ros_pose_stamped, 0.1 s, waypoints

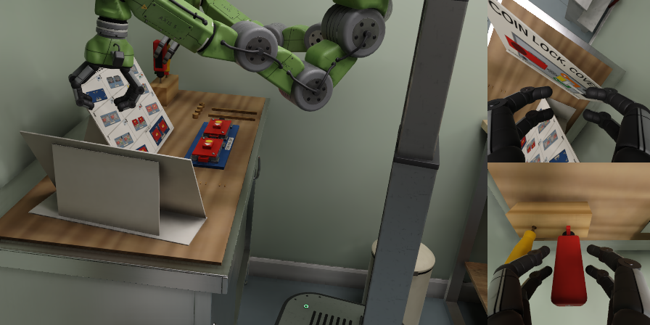R 788 -247 183, 47 10 -87, -22 97 -1, 56, tips 18 -36 146, 18 36 146, -18 35 146, -18 -36 146. L 522 559 265, 11 9 -99, 75 65 14, 45, tips 18 31 131, 18 -30 131, -18 -30 131, -18 29 130. Base. Camera -54 1448 621, 26 -87 -41, -95 -32 6
right_pose: {position: {x: 0.7877, y: -0.2474, z: 0.1832}, orientation: {x: -0.109, y: 0.962, z: 0.025, w: 0.249}}
right_gripper: {position: 0.0559}
right_thumb: {thumb_x: 0.0184, thumb_y: -0.0361, thumb_z: 0.1460}
right_index: {index_x: 0.0184, index_y: 0.0359, index_z: 0.1465}
right_middle: {middle_x: -0.0184, middle_y: 0.0354, middle_z: 0.1462}
right_ring: {ring_x: -0.0184, ring_y: -0.0357, ring_z: 0.1463}
left_pose: {position: {x: 0.5222, y: 0.5585, z: 0.2647}, orientation: {x: 0.414, y: 0.908, z: 0.063, w: 0.031}}
left_gripper: {position: 0.0448}
left_thumb: {thumb_x: 0.0184, thumb_y: 0.0306, thumb_z: 0.1311}
left_index: {index_x: 0.0184, index_y: -0.0302, index_z: 0.1306}
left_middle: {middle_x: -0.0184, middle_y: -0.0296, middle_z: 0.1307}
left_ring: {ring_x: -0.0184, ring_y: 0.0295, ring_z: 0.1304}
base: {forward: 0.0000, left: 0.0000, turn_left: 0.000}

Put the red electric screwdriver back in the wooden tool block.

right_pose: {position: {x: 0.7802, y: -0.2485, z: 0.1968}, orientation: {x: -0.113, y: 0.960, z: 0.027, w: 0.253}}
right_gripper: {position: 0.0563}
right_thumb: {thumb_x: 0.0184, thumb_y: -0.0361, thumb_z: 0.1459}
right_index: {index_x: 0.0184, index_y: 0.0370, index_z: 0.1464}
right_middle: {middle_x: -0.0184, middle_y: 0.0364, middle_z: 0.1462}
right_ring: {ring_x: -0.0184, ring_y: -0.0369, ring_z: 0.1462}
left_pose: {position: {x: 0.5217, y: 0.5585, z: 0.2647}, orientation: {x: 0.413, y: 0.908, z: 0.062, w: 0.031}}
left_gripper: {position: 0.0446}
left_thumb: {thumb_x: 0.0184, thumb_y: 0.0300, thumb_z: 0.1311}
left_index: {index_x: 0.0184, index_y: -0.0300, index_z: 0.1306}
left_middle: {middle_x: -0.0184, middle_y: -0.0291, middle_z: 0.1299}
left_ring: {ring_x: -0.0184, ring_y: 0.0291, ring_z: 0.1304}
base: {forward: 0.0003, left: 0.0003, turn_left: 0.000}
